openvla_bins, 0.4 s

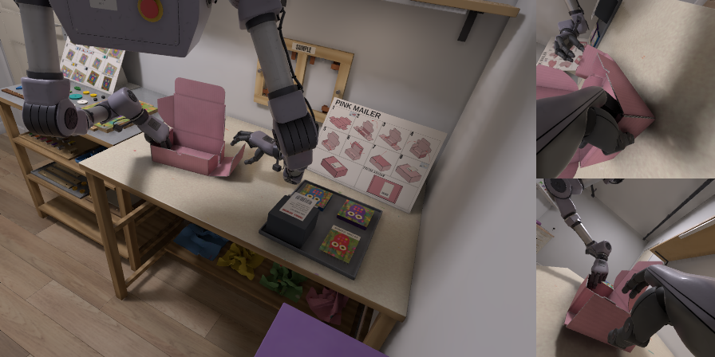R -96 -95 1142, -72 32 62, -52 -83 -18, 67, tips 15 7 125, 24 88 126, 5 88 126, -11 40 66, -27 38 59. L -415 -112 1215, -15 51 85, -94 -33 3, 3, tips 13 -36 124, 21 -54 121, 5 -54 120, -12 -43 56, -28 -40 51. Base. Camera 676, 12 -82 -56

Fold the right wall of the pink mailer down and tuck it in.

148 140 128 128 128 128 102 128 136 128 127 120 128 128 120 128 128 128 128 128 128 128 128 128 128 128 128 128 0 128 128 128 128 128 128 128 128 128 128 128 128 128 128 128 128 128 128
